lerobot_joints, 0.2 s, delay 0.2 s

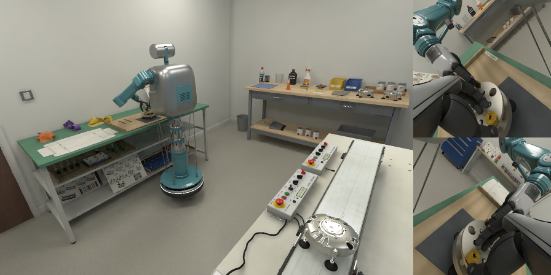R joints 52 33 -69 98 78 -59 -38, 400 -48 115, 0 2 -100, 0 100 2, 32, tips 15 23 124, 24 70 126, 7 70 126. L joints 48 34 -62 99 77 -63 -40, 402 66 116, 0 -2 -100, 0 100 -2, 31, tips 15 -23 124, 24 -70 126, 6 -69 125. Torso joints 410. Base. Camera -1534 1245 739, 62 -67 -41, -75 -66 -4
{"right_j1.pos": 52.0, "right_j2.pos": 33.0, "right_j3.pos": -69.0, "right_j4.pos": 98.2, "right_j5.pos": 78.1, "right_j6.pos": -58.7, "right_j7.pos": -37.7, "right_grip.pos": 33, "right_thumb_x.pos": 14.9, "right_thumb_y.pos": 23.1, "right_thumb_z.pos": 123.9, "right_index_x.pos": 23.8, "right_index_y.pos": 69.7, "right_index_z.pos": 125.9, "right_middle_x.pos": 6.7, "right_middle_y.pos": 70.2, "right_middle_z.pos": 125.6, "left_j1.pos": 47.7, "left_j2.pos": 33.8, "left_j3.pos": -62.4, "left_j4.pos": 98.8, "left_j5.pos": 77.1, "left_j6.pos": -63.2, "left_j7.pos": -40.2, "left_grip.pos": 33, "left_thumb_x.pos": 15.4, "left_thumb_y.pos": -23.3, "left_thumb_z.pos": 124.4, "left_index_x.pos": 24.1, "left_index_y.pos": -70.2, "left_index_z.pos": 125.5, "left_middle_x.pos": 6.3, "left_middle_y.pos": -69.4, "left_middle_z.pos": 125.4, "t1.pos": 410.2, "forward.pos": 0.0, "left.pos": 0.0, "turn_left.pos": 0.0}

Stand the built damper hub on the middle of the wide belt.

{"right_j1.pos": 45.5, "right_j2.pos": 38.1, "right_j3.pos": -60.5, "right_j4.pos": 94.6, "right_j5.pos": 95.8, "right_j6.pos": -53.9, "right_j7.pos": -57.8, "right_grip.pos": 23, "right_thumb_x.pos": 15.2, "right_thumb_y.pos": 29.1, "right_thumb_z.pos": 122.8, "right_index_x.pos": 23.6, "right_index_y.pos": 63.9, "right_index_z.pos": 124.6, "right_middle_x.pos": 6.5, "right_middle_y.pos": 65.0, "right_middle_z.pos": 124.2, "left_j1.pos": 41.3, "left_j2.pos": 38.3, "left_j3.pos": -53.7, "left_j4.pos": 94.5, "left_j5.pos": 94.6, "left_j6.pos": -58.2, "left_j7.pos": -59.4, "left_grip.pos": 27, "left_thumb_x.pos": 15.2, "left_thumb_y.pos": -25.5, "left_thumb_z.pos": 124.4, "left_index_x.pos": 23.8, "left_index_y.pos": -67.0, "left_index_z.pos": 125.3, "left_middle_x.pos": 6.3, "left_middle_y.pos": -67.4, "left_middle_z.pos": 125.5, "t1.pos": 410.3, "forward.pos": -0.1, "left.pos": 0.0, "turn_left.pos": 0.0}
